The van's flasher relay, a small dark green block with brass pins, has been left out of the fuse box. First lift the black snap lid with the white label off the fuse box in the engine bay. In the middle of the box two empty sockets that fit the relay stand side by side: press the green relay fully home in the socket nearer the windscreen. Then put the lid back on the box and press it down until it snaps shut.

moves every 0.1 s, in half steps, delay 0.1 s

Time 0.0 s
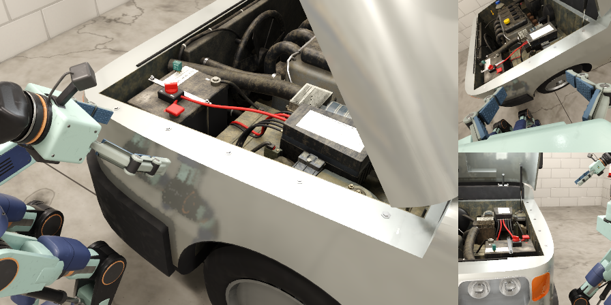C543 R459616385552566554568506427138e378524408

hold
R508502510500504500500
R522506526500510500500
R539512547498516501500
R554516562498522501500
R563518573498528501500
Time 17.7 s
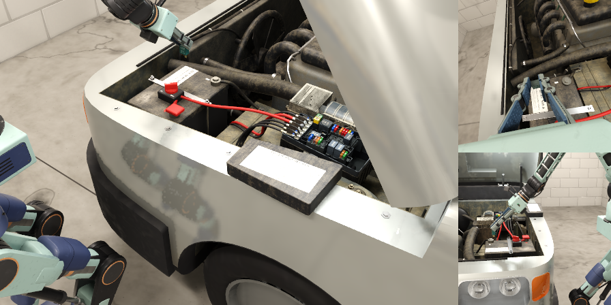C543 R469652532541570558581500442022e383540480

R568470445500538500500
R576484438500538500500
R579494434500538500500
R582500433500538500500e520516516
R580500436499536498500e524518516
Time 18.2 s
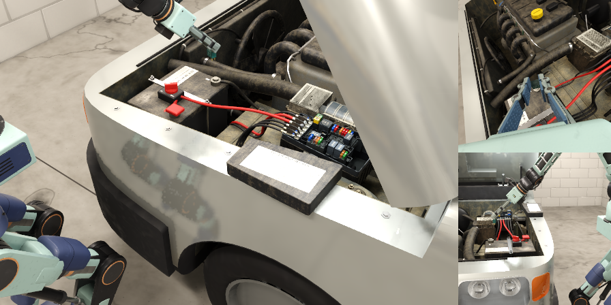C543 R489647516558571540556501417022e385537475

R579500434497538499500e532516508
R579500434500538500500e540512498
R581500434500538500500e549512488
R581500434500538500500e556510474
R575498436499536498500e564508462
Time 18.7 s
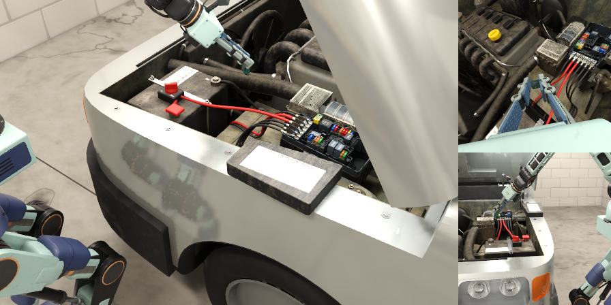C543 R511647498568571517524500403022e395540475

R577498435499538498500e567510457
R575500436501538502500e565518464
R576500438501536502500e561528474
R574498439502536499500e557534485
R574500439501536497500
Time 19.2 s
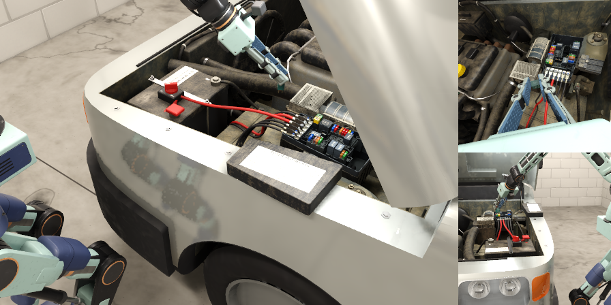C543 R532647480569571492489500401022e413545465

R577500435499538498500
R575500436500536500500
R577500435500538500500
R577502435499536498500
R571508442499532498500
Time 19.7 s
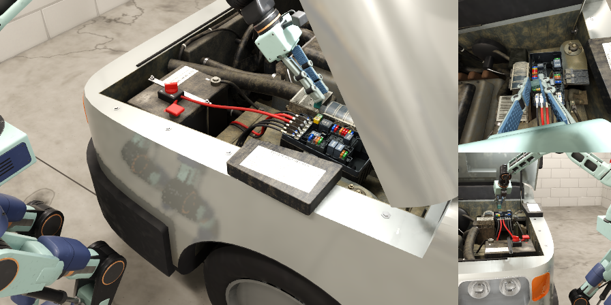C543 R552647462562572468454500411022e430559461

R562516450499526498500
R544528464499516498500
R525536483
R510532494
R506528498
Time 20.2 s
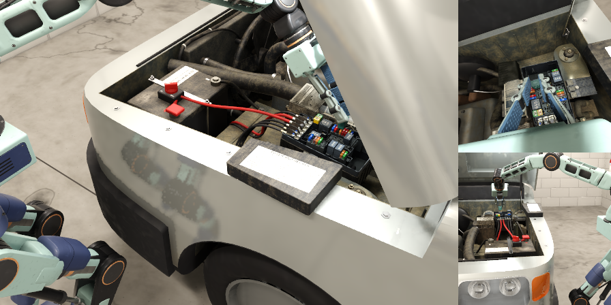C543 R564654453556571458440499420022e443580459

R502514499501500497500
R500504500
hold
hold
hold
R498502501
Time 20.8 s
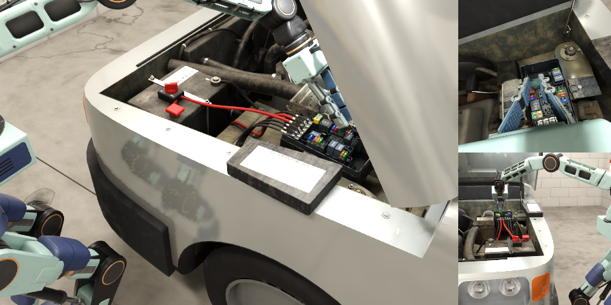C543 R564657452557571458440500420022e444581459

R498508501
R497510499
R497512499
R497510499500498500500
R497512499
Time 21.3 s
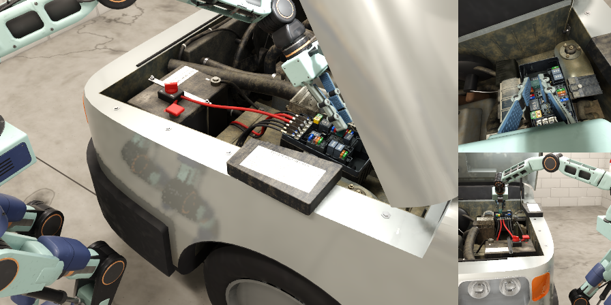C543 R564658452557571458440501420022e444581459

R499510498
R500510500
R500510500
R500512500
R500500500
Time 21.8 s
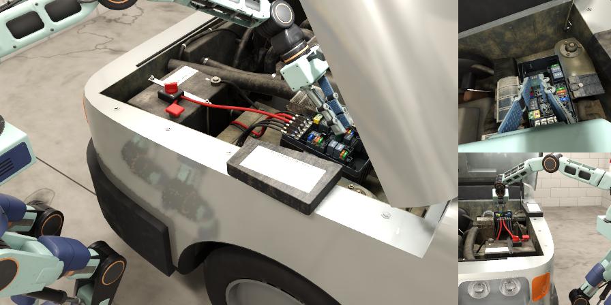C543 R564661452557571458441500419022e444582460

hold
hold
hold
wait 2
R500504500501500502500
R502506499
